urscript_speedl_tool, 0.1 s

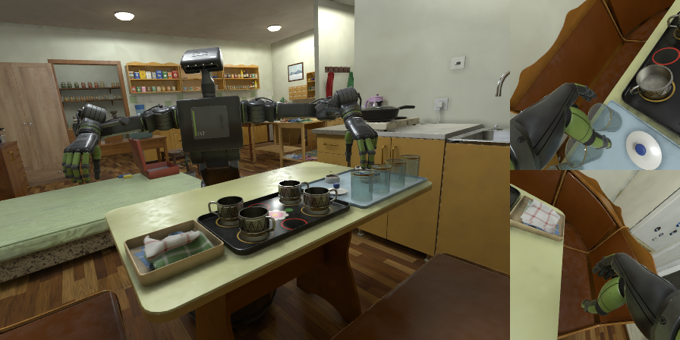R -507 174 778, 1 99 -14, 13 -14 -98, 60, tips 15 10 125, 21 84 125, 4 85 126, -12 84 122, -28 87 109. L 310 195 833, -1 100 2, -18 -2 98, 88, tips 15 5 124, 24 -98 125, 6 -99 125, -10 -40 66, -22 -39 60. Base. Camera 328, -2 23 97, 100 7 0

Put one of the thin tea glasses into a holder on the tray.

speedl(in_tool([0.000, 0.000, 0.000, 0.00, 0.00, 0.00]), a=5) # right
rq_move(96) # right
set_thumb([0.000, 0.000, 0.000]) # right
set_index([0.000, 0.000, 0.000]) # right
set_middle([0.000, 0.000, 0.000]) # right
set_ring([0.000, 0.000, 0.000]) # right
set_little([0.000, 0.000, 0.000]) # right
speedl(in_tool([-0.027, -0.018, 0.013, 0.00, 0.00, 0.00]), a=5) # left
rq_move(21) # left
set_thumb([0.000, 0.000, 0.000]) # left
set_index([0.000, 0.000, 0.000]) # left
set_middle([0.000, 0.000, 0.000]) # left
set_ring([0.000, 0.000, 0.000]) # left
set_little([0.000, 0.000, 0.000]) # left
set_base([0.000, 0.000, 0.00])
